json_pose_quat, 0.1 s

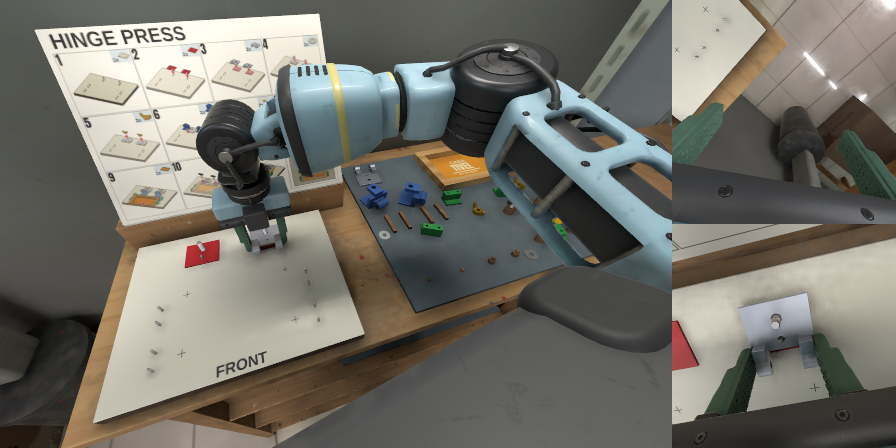R 522 -38 45, 0 0 -100, -11 -99 0, 54. L 399 308 241, -1 0 -100, -42 91 0, 110. Base. Head -25 48. Camera 200 -33 417, 61 -28 -74, -42 -91 0
{"right": {"position": [0.522, -0.038, 0.045], "rotation": [0.000, -0.998, 0.058, -0.002], "gripper": 0.054}, "left": {"position": [0.399, 0.308, 0.241], "rotation": [0.003, 0.213, -0.977, -0.001], "gripper": 0.110}, "base": [0.000, 0.000, 0.000], "head": [-0.435, 0.838]}

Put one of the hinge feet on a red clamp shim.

{"right": {"gripper": 0.069}}
